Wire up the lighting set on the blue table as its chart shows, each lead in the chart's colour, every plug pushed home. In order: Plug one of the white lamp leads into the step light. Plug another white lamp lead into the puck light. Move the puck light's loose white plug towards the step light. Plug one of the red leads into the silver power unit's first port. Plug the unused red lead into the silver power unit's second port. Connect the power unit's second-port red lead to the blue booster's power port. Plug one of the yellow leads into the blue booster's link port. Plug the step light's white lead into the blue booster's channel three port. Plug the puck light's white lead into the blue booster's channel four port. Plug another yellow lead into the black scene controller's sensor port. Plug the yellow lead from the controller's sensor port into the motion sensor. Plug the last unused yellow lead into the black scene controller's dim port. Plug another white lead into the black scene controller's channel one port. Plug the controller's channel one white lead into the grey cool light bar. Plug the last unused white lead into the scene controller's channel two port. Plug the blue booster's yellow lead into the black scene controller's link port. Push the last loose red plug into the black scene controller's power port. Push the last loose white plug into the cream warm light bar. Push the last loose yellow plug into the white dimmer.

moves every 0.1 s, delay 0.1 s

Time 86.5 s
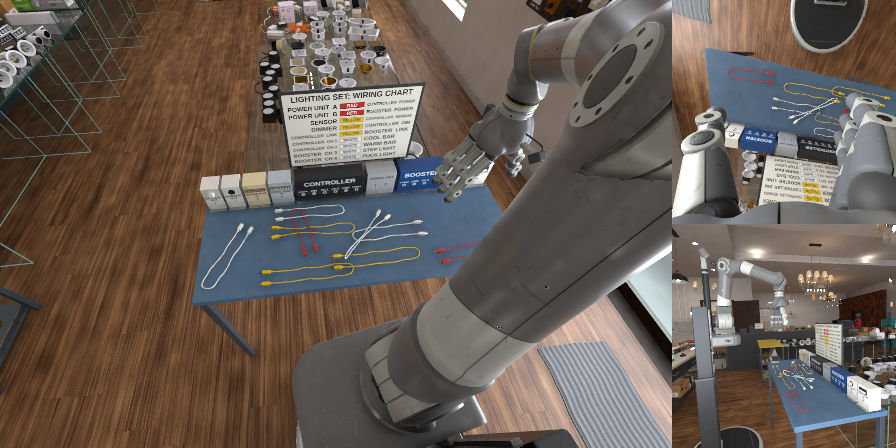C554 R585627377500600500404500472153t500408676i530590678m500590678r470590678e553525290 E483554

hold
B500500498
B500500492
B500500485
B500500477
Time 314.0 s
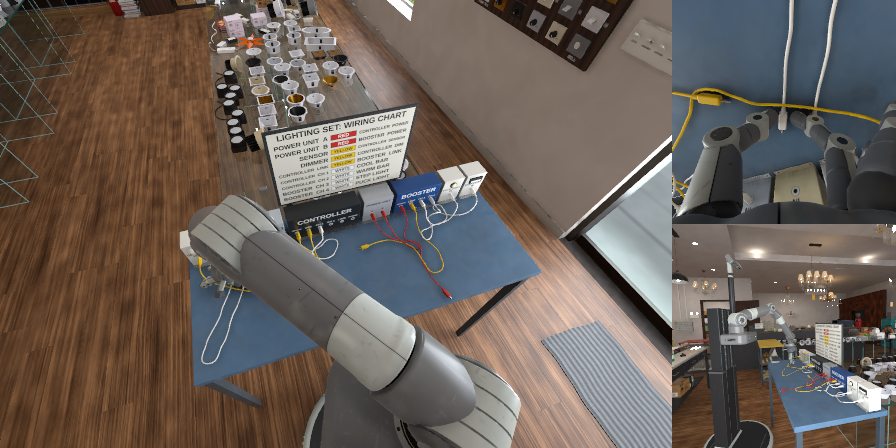C554 R422736361503600503402502518014t500481676i530625657m500518678r470625657e465592312 E505554

Rt500505500m500495500
Rt500501500m500495500
Rt500507497i500497503m500488495r500497503
R502503500t500516493i500493506m500475488r500493506
Rt500523488i500493506m500466481r500493506
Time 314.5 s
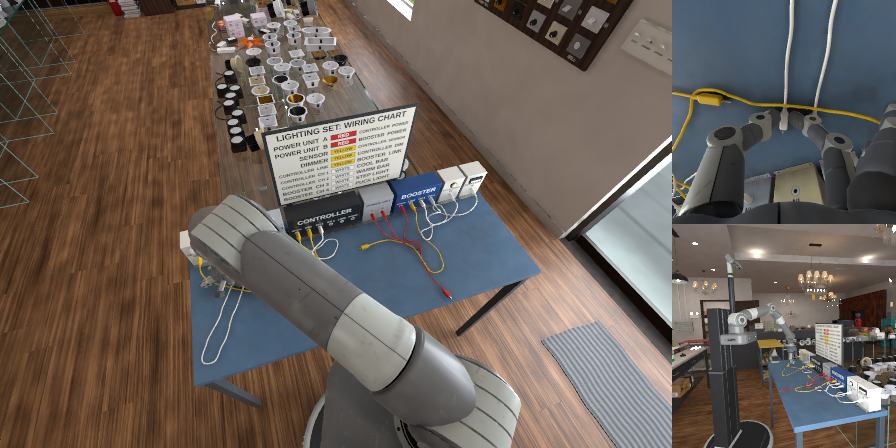C554 R422736361503600503402503518007t500484676i530624658m500514678r470624658e465592312 E505554

Ri500492506r500492506
R500502499t500522489i500492506r500492506
Ri500492506r500492506
Ri500492505r500492505
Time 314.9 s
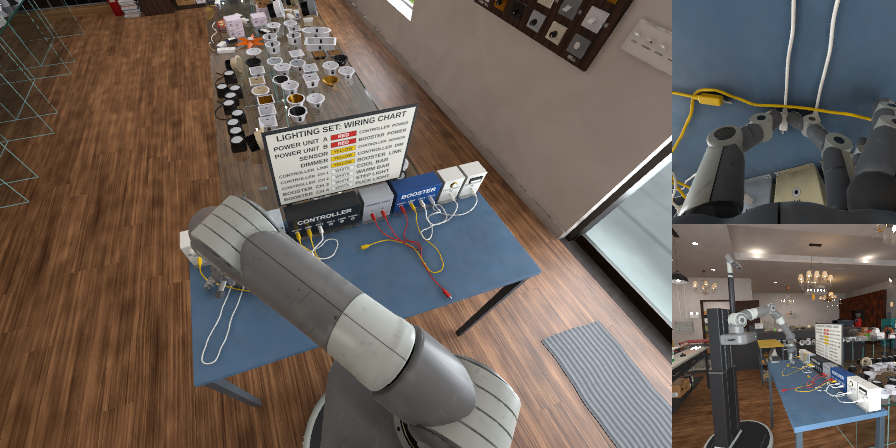C554 R423736361504600503402503518005t500485675i530614665m500513677r470614666e465592312 E505554

Ri500492505r500492505
R501499499i500492505r500492505
R502495499i500492505r500492505
R504490496i500492504r500493504
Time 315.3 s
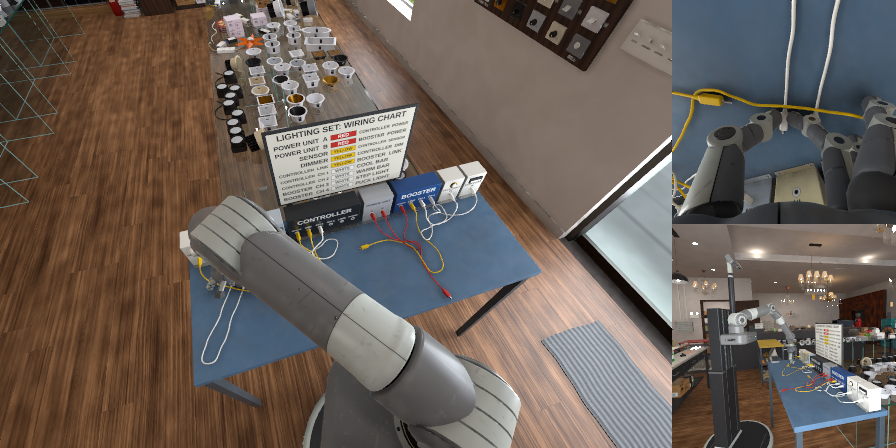C554 R423736360504600503402503518005t500485675i530605672m500513677r470605672e466591312 E505554

R510485491500499500500
R517483485500497500500
R524482480500495500500i500496502r500498501
R531484475500494499500
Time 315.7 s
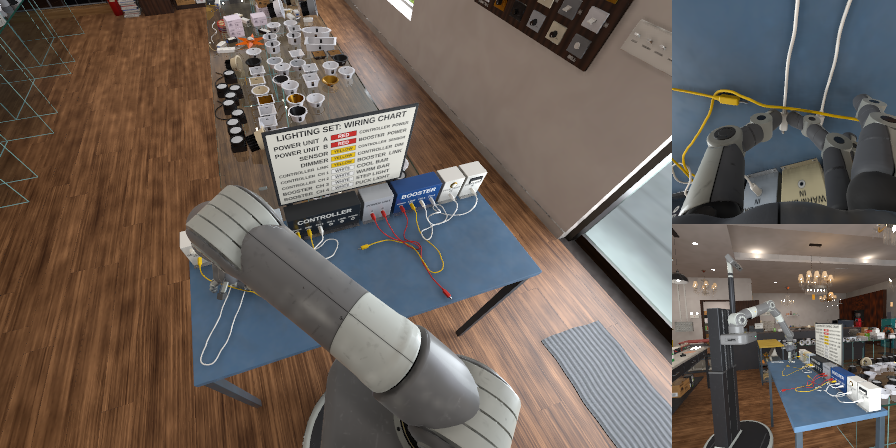C554 R429729355503600504401503515005t500485675i530598675m500513677r470599675e469579310 E505554

R538488470500494499500
R541491469500493500500
R543492470499493499500
R545493473499493499500
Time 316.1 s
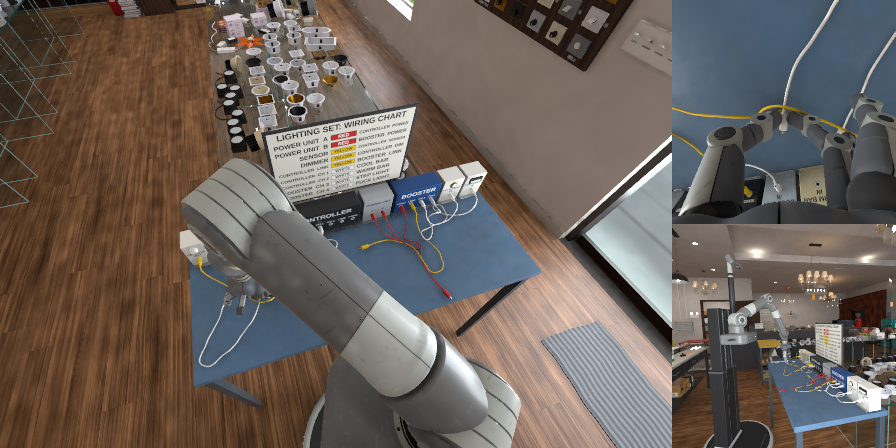C554 R445724343502600505400502504005t500485675i530594677m500514677r470598675e475565306 E505554

R548495475499493499500
R547495479500493500500t500516492m500475486r500499500
R546496482500494499500t500497503i500530480m500505504r500527482
R529498490500496499500t500498503m500502504
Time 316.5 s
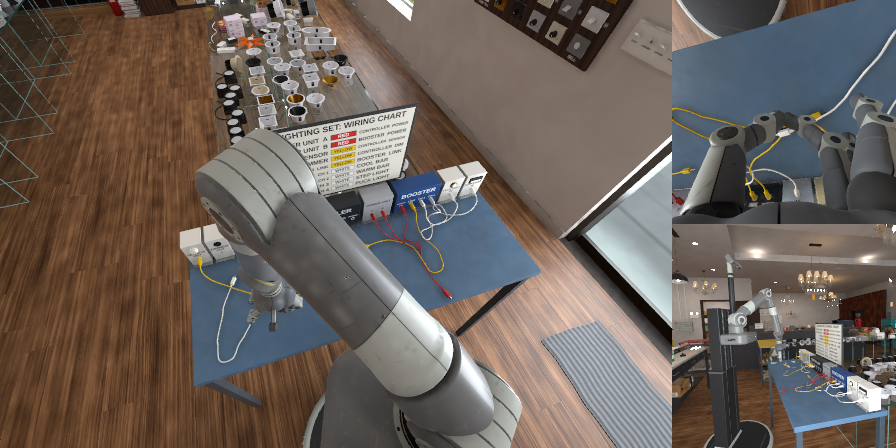C554 R466722332502600505400502493000t500491673i530595676m500506675r470598675e483557307 E505554

R509500497t500500502
R500501500499500499500t500503501m500497501
Rt500509497i500500501m500486494r500499501
Rt500516492i500495505m500475487r500493506
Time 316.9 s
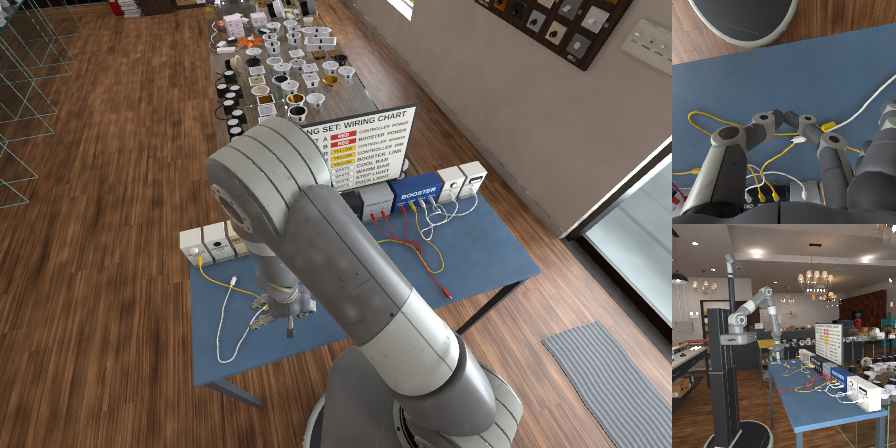C554 R471721330503600505400503491000t500489676i530624657m500509679r470624658e484557307 E505554

Rt500511495i500493506m500484492
Rt500505498i500493506m500492497r500493505
R499500502500503500500t500501498i500497502m500496497r500497502
R497500505500509500500t500493499i500503497m500505499r500503497
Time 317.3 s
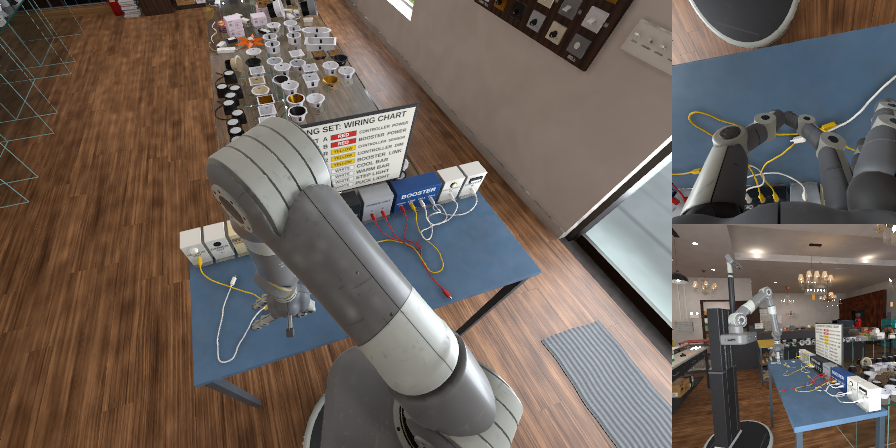C554 R471721330503600504400503491000t500490676i530617663m500508678r470616664e484557307 E505554

R494501511500518500500t500487500i500505496m500513500r500509493
R491502517500527500500t500486501i500506495m500515501r500509493
R488503521500534500500t500490501m500511501
R486503524500539500500i500505496
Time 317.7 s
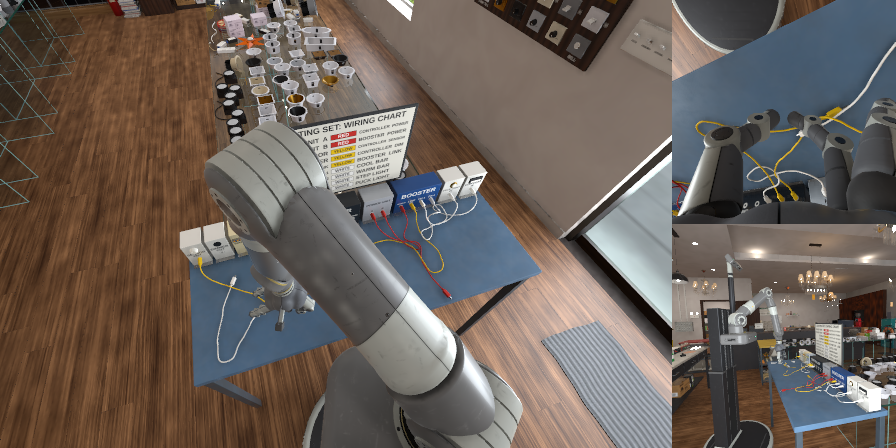C554 R468722336504600503403503525019t500478676i530618663m500520678r470624657e481560308 E505554

R485503524500541500500
R486502525500541500500i500505496
R487502524500538500500t500501500i500505496
R488502522501534500500m500499500
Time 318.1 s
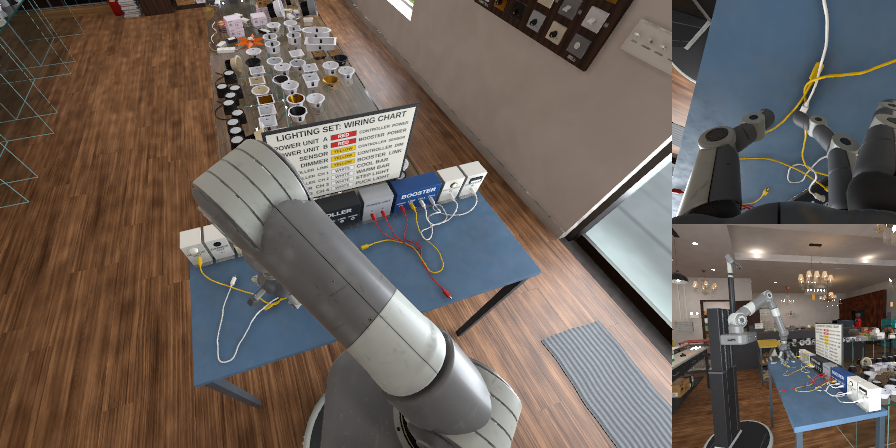C554 R461723347506600500437504578025t500475676i530622659m500523678r470625657e476567308 E505554

R491502516501525501500
R495501510500516501500
R498500506500508500500i500502498
hold
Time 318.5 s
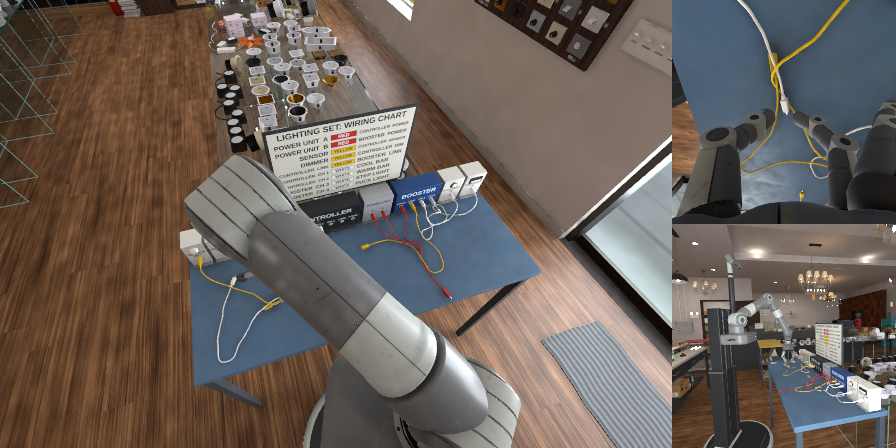C554 R458724354505600498468504595023t500476676i530623659m500522678r470625657e473570308 E505554

hold
hold
R500503499501496501500i500503497
R500508497500492501500
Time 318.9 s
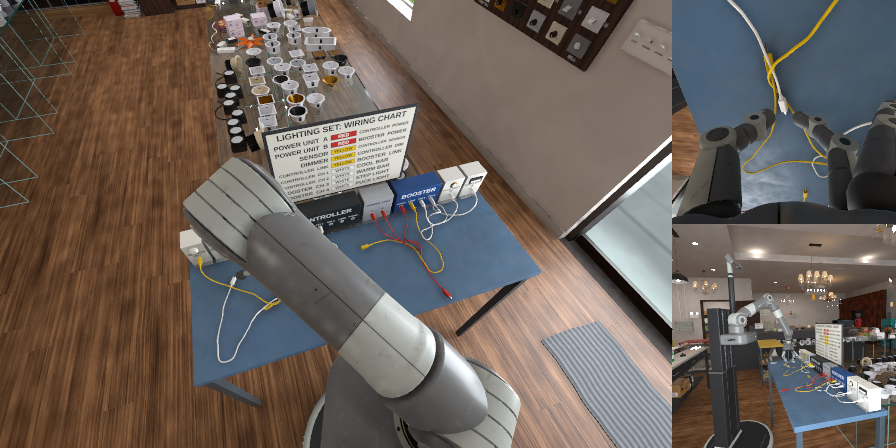C554 R458724354505600498467503594023t500476676i530623659m500522678r470625657e473570308 E505554

R500511496500488500500
R500512497501485500500
R500511496500487500500
R500510497500490500500
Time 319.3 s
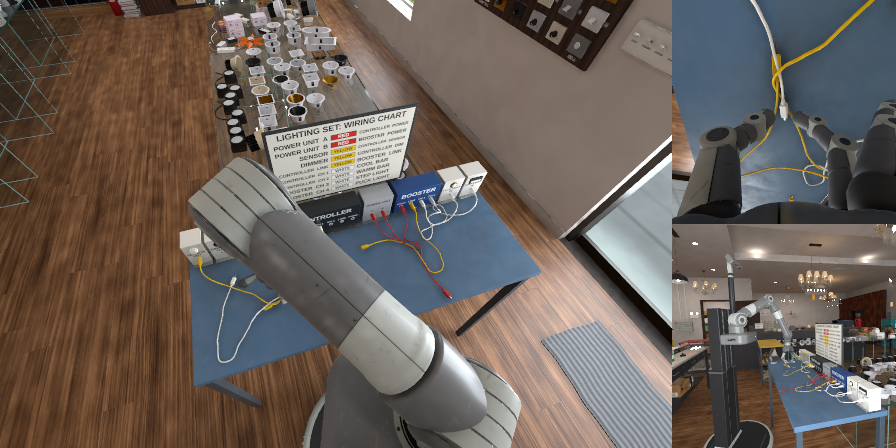C554 R458729352505600500450503586023t500476676i530622659m500522678r470625657e473573311 E505554

R500512498
R500514500
R500512500
R501508500e497507501
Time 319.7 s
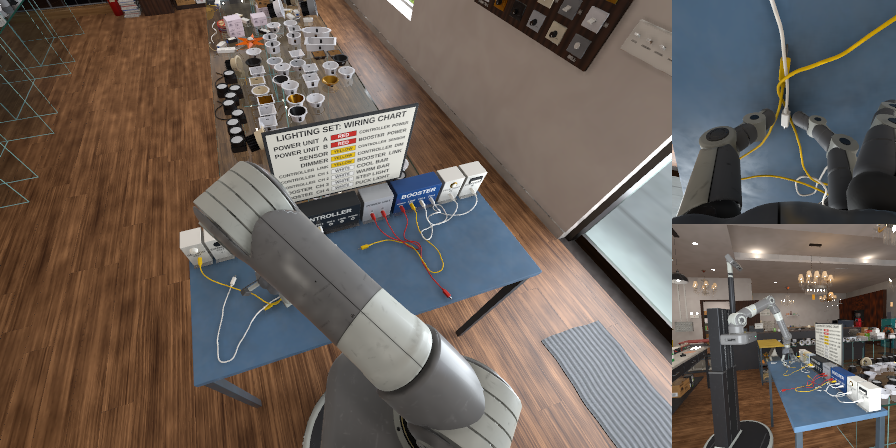C554 R457735352505600500444503583023t500476676i530622659m500522678r470625657e472577313 E505554

R501504500e498503500
R501502499e499502500
Re500501500
hold
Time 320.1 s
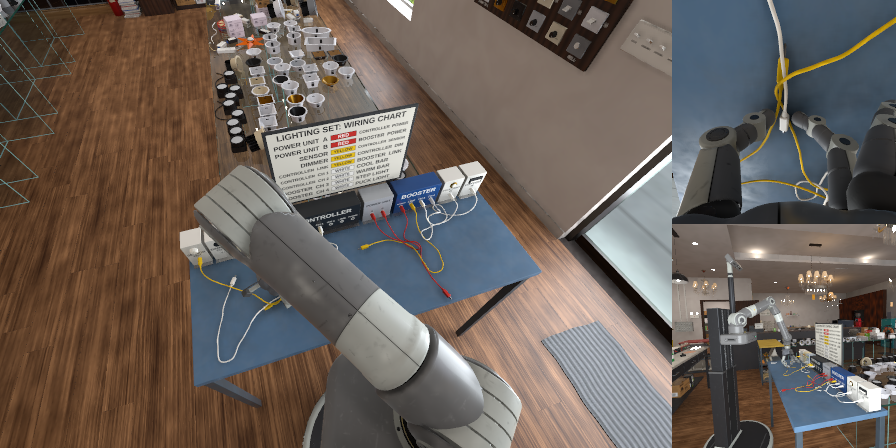C554 R457736352505600500444502583022t500476676i530622659m500521678r470625657e472578313 E505554

Rt500504500i500502498m500497501
Rt500505500m500496501
Rt500505500
Rt500505500m500495500
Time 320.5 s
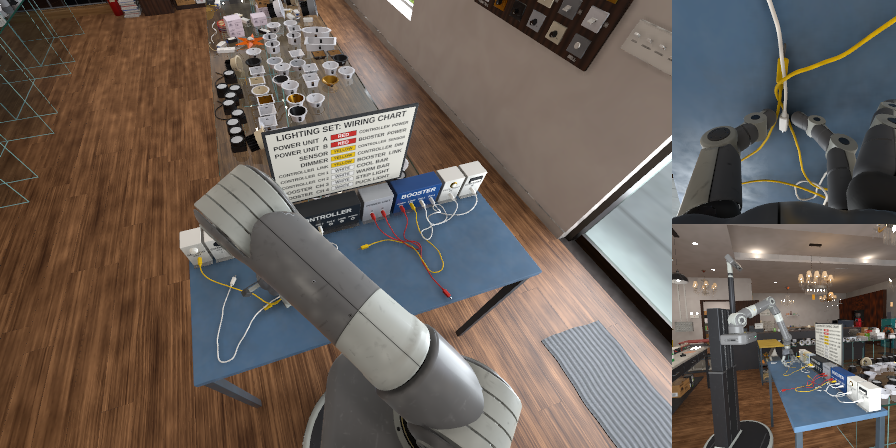C554 R457735352505600501444502583017t500479676i530622660m500520678r470625657e472577312 E505554

Rt500505500m500494500
Rt500505500m500494500
Rt500501500m500499500
Rt500509496i500501499m500485494r500498502
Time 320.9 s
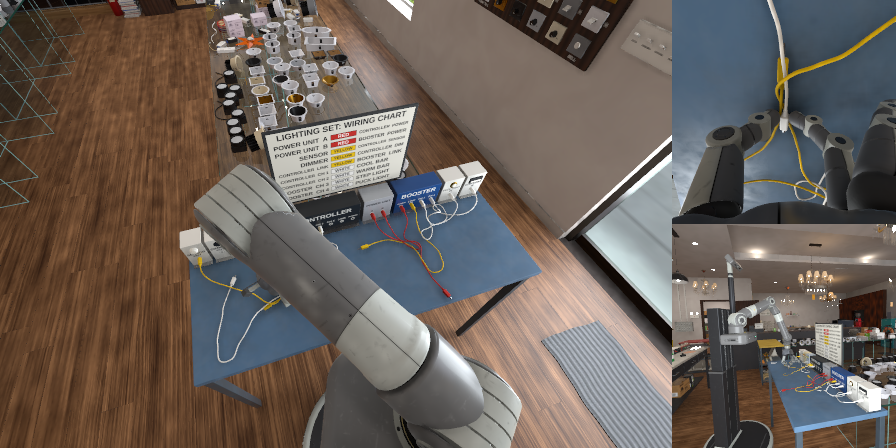C554 R457735352504600501444502583010t500483676i530621660m500517679r470625657e472577313 E505554

Rt500518492i500498502m500472487r500494505
Rt500524488i500494505m500464480r500491508
Ri500492506m500465481r500492507
Ri500492506r500492506
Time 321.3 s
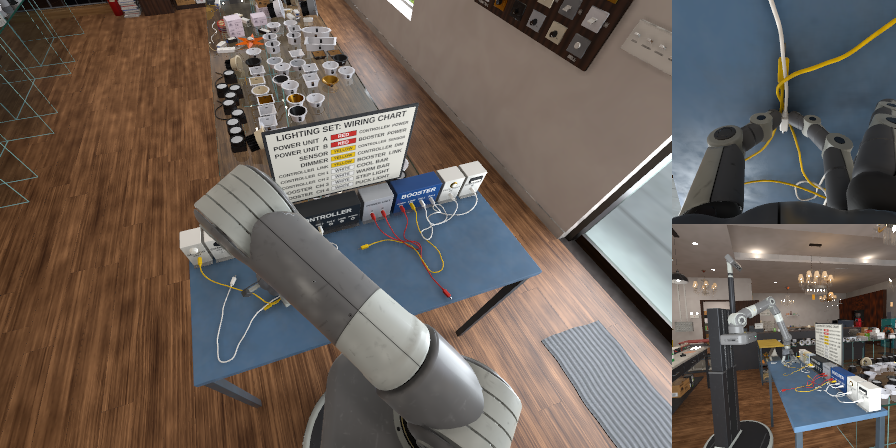C554 R457736352505600500444502583006t500486675i530618663m500515678r470618662e472578313 E505554

Ri500493505r500492506
Ri500493504r500494504
hold
R502500499i500495503
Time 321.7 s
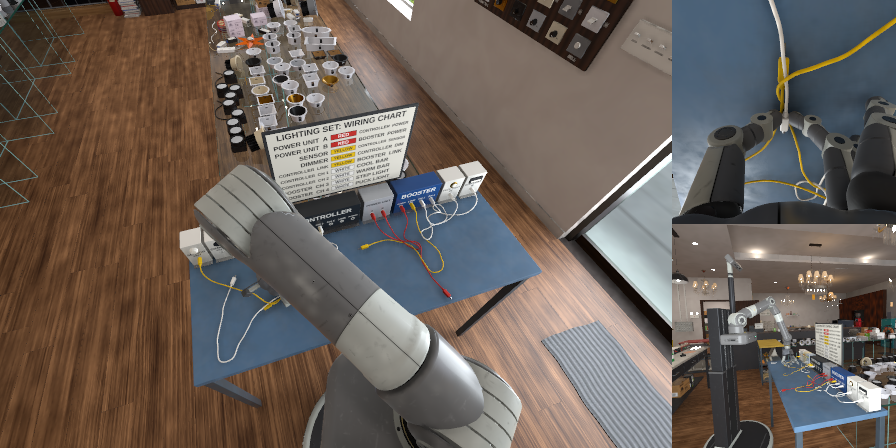C554 R457736352505600500444502583005t500486675i530608670m500515678r470607671e472578313 E505554

R505493500i500493504r500502499
R508485502
R508480503
R508481502i500497501
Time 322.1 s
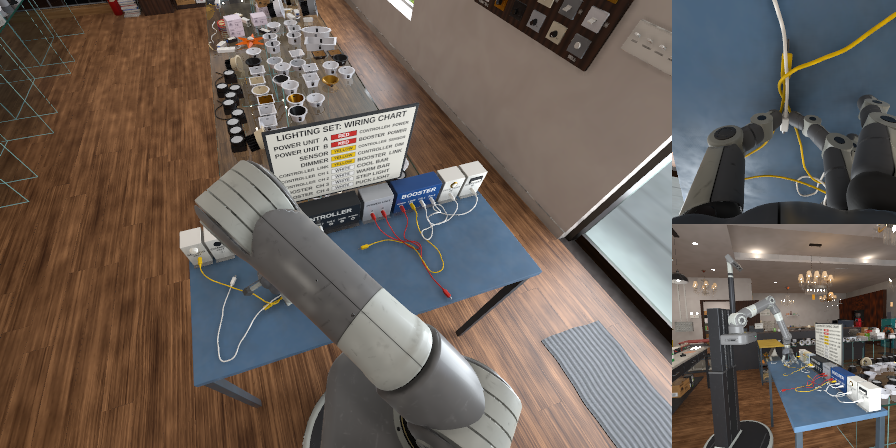C554 R460731352505600500444503583005t500486675i530601674m500515678r470606672e474573312 E505554

R504489501
R501497500i500497501
Ri500496501
hold
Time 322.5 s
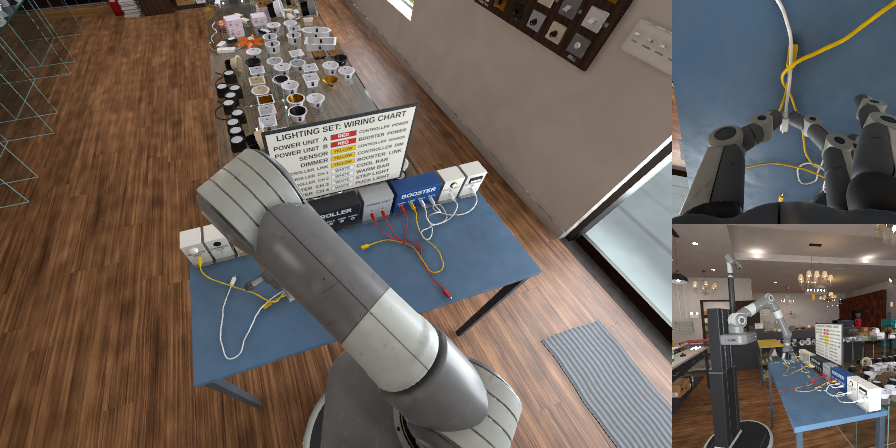C554 R461727353505600500444503583005t500486675i530597675m500515678r470607671e476570311 E505554

hold
R503499500500497500500
R507498500500495500500
R513497500500492500500
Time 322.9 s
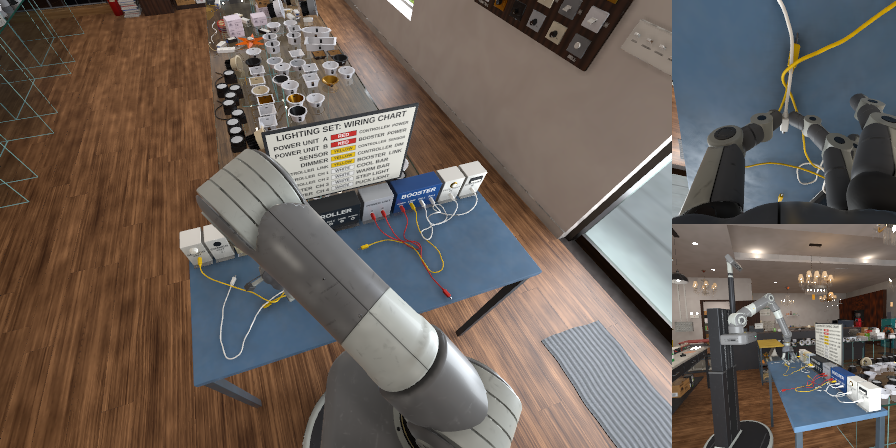C554 R462727353505600500442503581005t500486675i530594676m500515678r470607671e477569312 E505554

R519496501500488500500
R526494501500484500500
R531493502500481500500
R538493503499477500500
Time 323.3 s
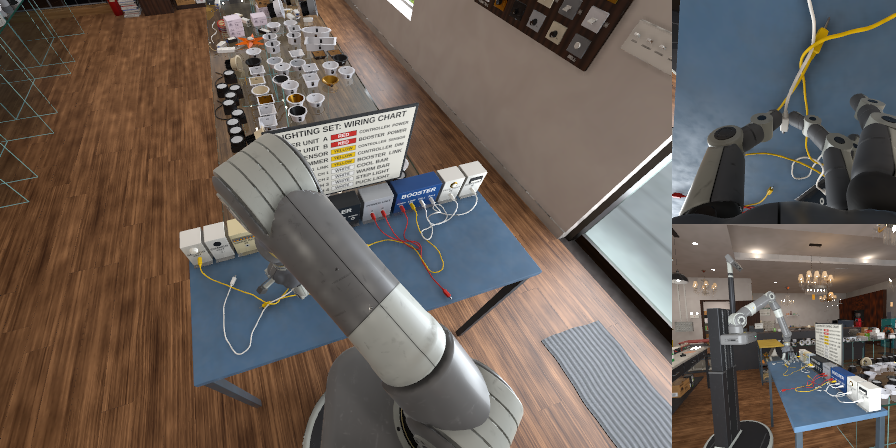C554 R472725353505600501426503567005t500486675i530594676m500515678r470607671e485565316 E505554

R543494503499474500500
R549494505500471500500
R553494505500469500500
R551494506500470500500
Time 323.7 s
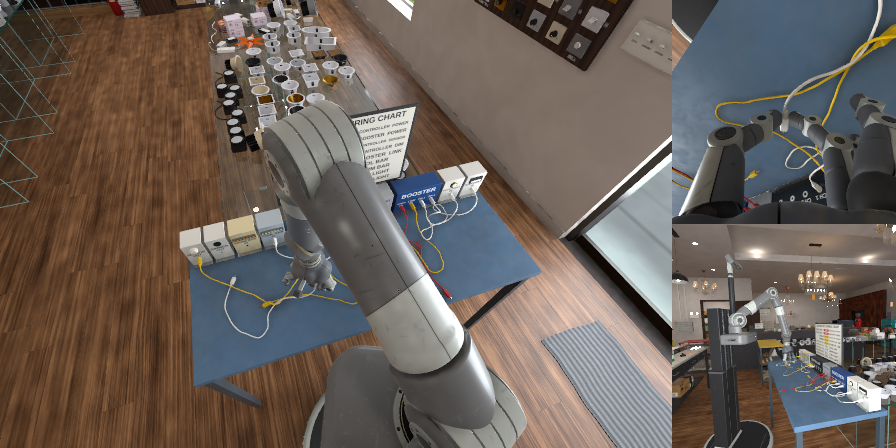C554 R492722355504600503405503530005t500486675i530594676m500515678r470607671e502558325 E505554

R547496506500472500500
R542497506499476500500
R536498506499480499500
R529499505500484499500
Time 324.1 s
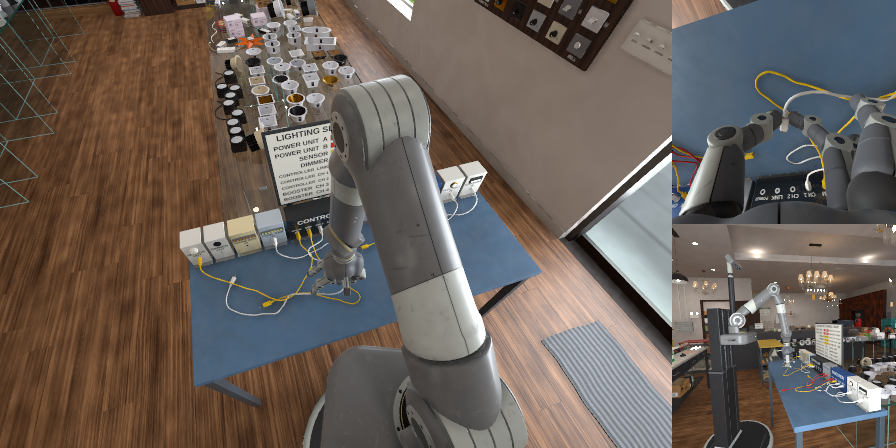C554 R512721357502600504401503489005t500486675i530594676m500515678r470607671e519556331 E505554

R523499504500488500500
R516499503500491500500
R510500502500494500500
R504500501
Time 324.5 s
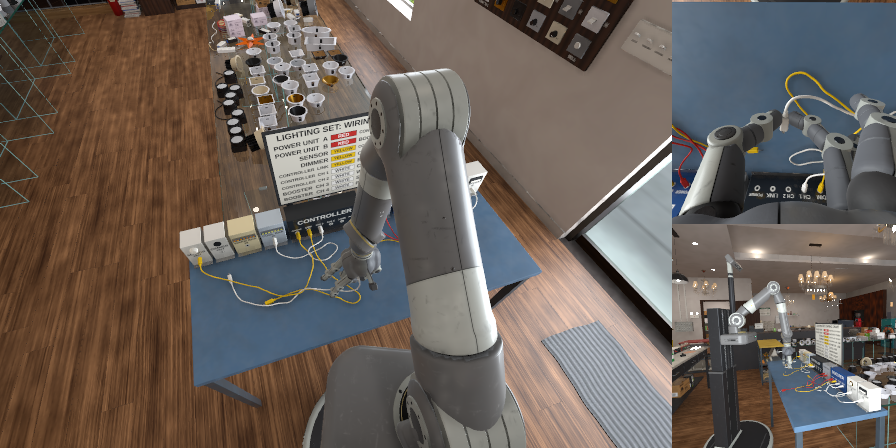C554 R521720359502600504404503471005t500486675i530594676m500515678r470607671e527555333 E505554

R501500500
hold
hold
hold
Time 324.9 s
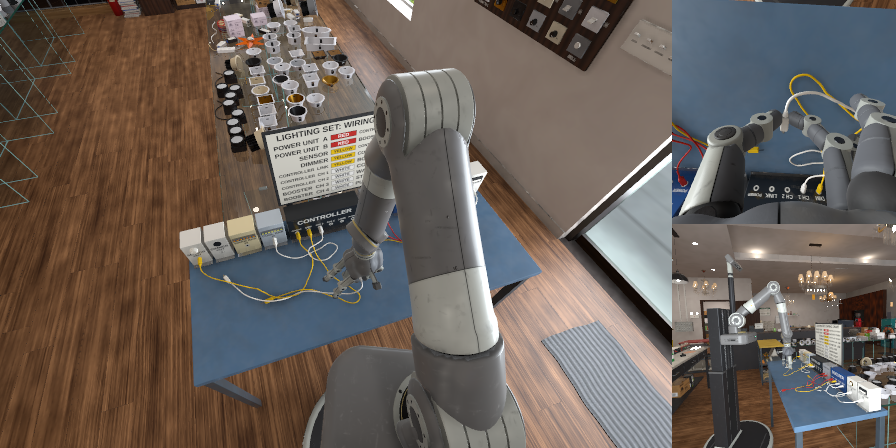C554 R521720359502600504405503470005t500486675i530594676m500515678r470607671e527555333 E505554

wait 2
R500493500
R500485501
R500477503500499501500
R498473506499499503500e520481486
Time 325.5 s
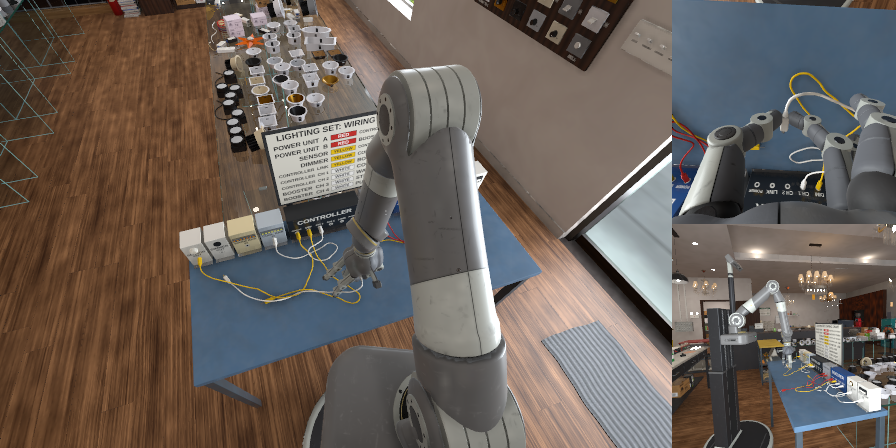C554 R521716359501600504405503470005t500486675i530594676m500515678r470607671e531551329 E505554

R495477514498500507500e531489493
R491485523497500510500e542500504
R490497532495500513500e548516516
R488507537494500517500e553531524
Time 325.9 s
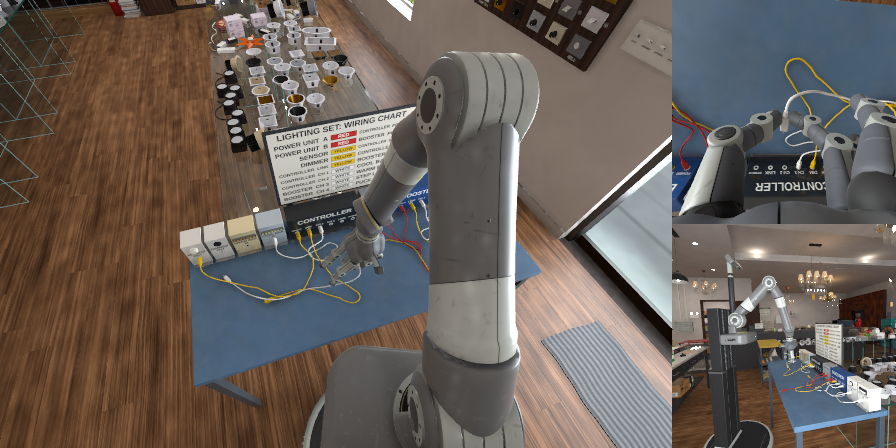C554 R518707367490600501405491470005t500486675i530594676m500515678r470607671e546551330 E505554

R486514539495501518500e556542527
R486517540495501518500e554550527
R486521539495500519500e548558526
R486524538496500518500
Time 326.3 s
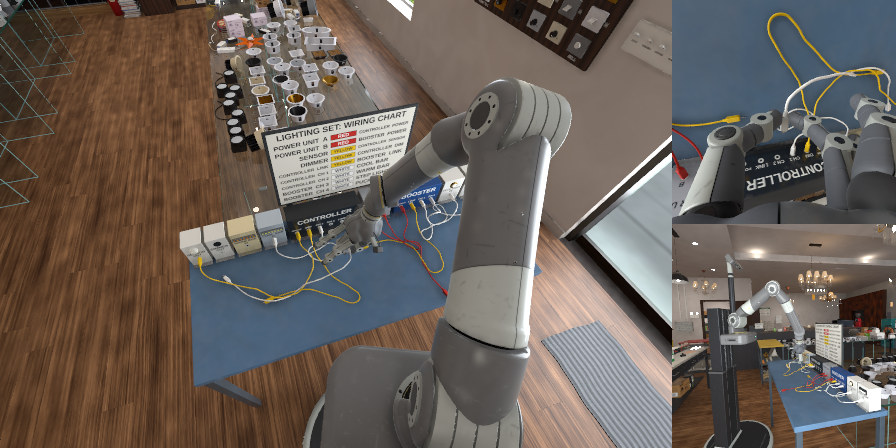C554 R511713384465594493411465472005t500486675i530594676m500515678r470607671e567571342 E505554

R488526534496501515500
R491525527497501512500
R494520518499501508500
R496514510500501505500
